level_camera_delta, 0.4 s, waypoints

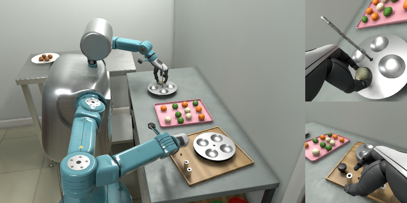R 68 713 790, -26 79 56, 91 0 41, 26, tips 15 18 124, 15 76 126, 6 43 75. L 40 746 1410, 0 100 0, -94 0 35, 17, tips 15 -25 124, 15 -69 125, 7 -44 65. Base. Camera 793, -1 54 84, 100 2 0

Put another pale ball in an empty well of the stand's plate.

R500500500500500500499t500500500i500500500m500500500 L523465491500500500513t500509500i500491500m500501506 B500500500
